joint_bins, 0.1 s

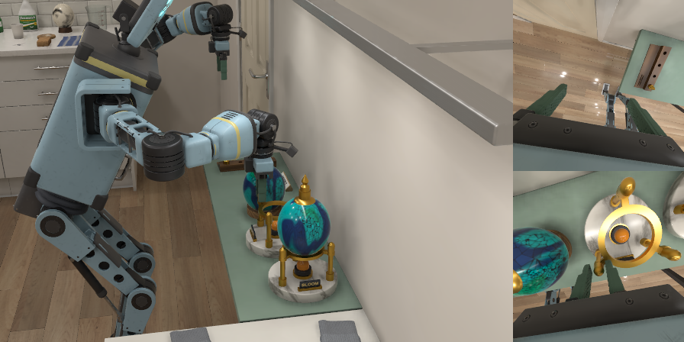R joints 115 73 -87 111 90 -91 38, 450 -398 921, -1 0 -100, 0 -100 0, 26. L joints 140 63 -90 112 -72 105 -128, 435 319 1078, 0 0 -100, 0 -100 0, 110. Torso joints 398. Base. Camera 176 -1940 1694, 15 90 -41, 99 -17 -1

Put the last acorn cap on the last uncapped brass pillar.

128 128 128 128 128 128 128 73 128 128 128 128 128 128 128 255 128 128 128 128
